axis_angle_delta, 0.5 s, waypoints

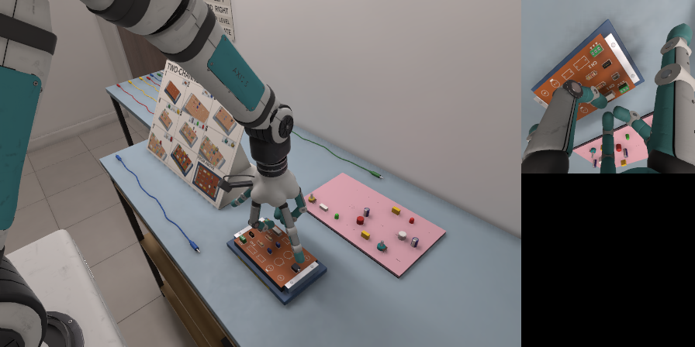R 520 84 864, 0 -2 -100, 100 -1 0, 15, tips 0 -16 132, 109 -35 133, 9 12 132, -9 13 133, -112 -37 129. Base. Camera 195 -317 1403, 47 64 -61, 77 -63 -7

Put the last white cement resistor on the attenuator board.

position: 3.1 -0.1 -0.1; rotation: -0.53 -0.85 0.07 0.4; gripper: 1.6; thumb: 0.0 0.0 0.0; index: 0.4 -0.1 -0.4; middle: 0.0 0.0 0.0; ring: 0.0 0.1 -0.1; little: -0.1 0.0 0.0
base: 0.0 0.0 0.0
